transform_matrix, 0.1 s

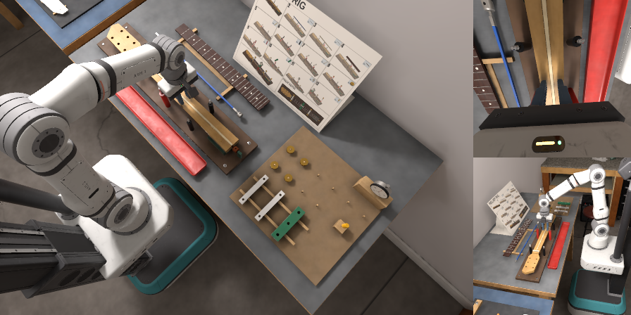R 448 104 67, 0 0 -100, -100 0 0, 21. Camera 251 -363 891, 20 23 -95, 72 -70 -2
matrix: -0.003 -1.000 -0.004 0.448 -1.000 0.003 0.001 0.104 -0.001 0.004 -1.000 0.067; gripper: 0.021

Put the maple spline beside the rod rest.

matrix: -0.003 -1.000 -0.003 0.448 -1.000 0.003 0.001 0.104 -0.001 0.003 -1.000 0.067; gripper: 0.000
